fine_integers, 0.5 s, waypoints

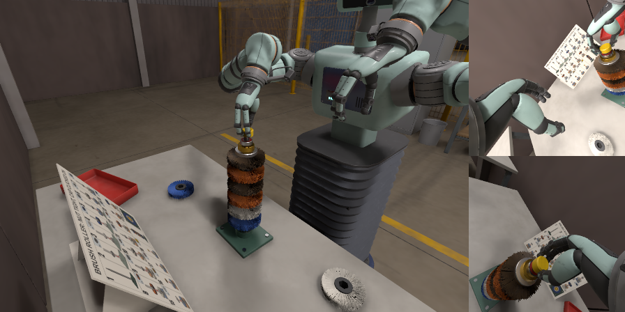R 542 1 351, 0 0 -100, 94 34 0, 15, tips 7 26 103, 26 52 105, 8 53 105. L 486 228 447, 0 0 -100, -99 17 0, 52, tips 13 -7 105, 20 -72 105, 5 -72 105. Base. Camera 922 442 585, -54 -70 -46, -79 61 0
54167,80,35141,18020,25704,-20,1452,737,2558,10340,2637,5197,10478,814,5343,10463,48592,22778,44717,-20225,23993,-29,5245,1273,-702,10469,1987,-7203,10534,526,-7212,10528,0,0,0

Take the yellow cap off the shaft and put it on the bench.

54315,100,35914,17997,25691,-13,0,2158,6102,8423,1652,3223,9583,445,3605,9574,48684,22745,44668,-20230,24002,-15,5297,1287,-672,10468,1980,-7165,10533,525,-7255,10530,15,18,-2
